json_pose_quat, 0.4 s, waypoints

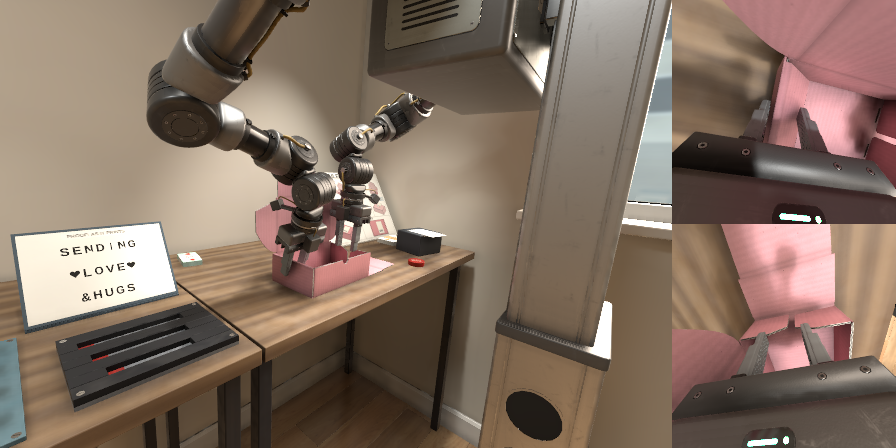R 397 -134 76, 9 0 -100, -100 0 -9, 46. L 401 61 49, 38 -8 -92, 0 -100 8, 38. Base. Camera -147 540 299, 65 -74 -19, -75 -66 5
{"right": {"position": [0.397, -0.134, 0.076], "rotation": [0.031, -0.705, 0.707, -0.031], "gripper": 0.046}, "left": {"position": [0.401, 0.061, 0.049], "rotation": [0.041, 0.980, 0.006, 0.193], "gripper": 0.038}, "base": [0.000, 0.000, 0.000]}

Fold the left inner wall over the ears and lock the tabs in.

{"right": {"position": [0.396, -0.135, 0.067], "rotation": [0.026, -0.706, 0.707, -0.028], "gripper": 0.049}, "left": {"position": [0.401, 0.069, 0.029], "rotation": [-0.002, 0.982, -0.001, 0.191], "gripper": 0.019}}
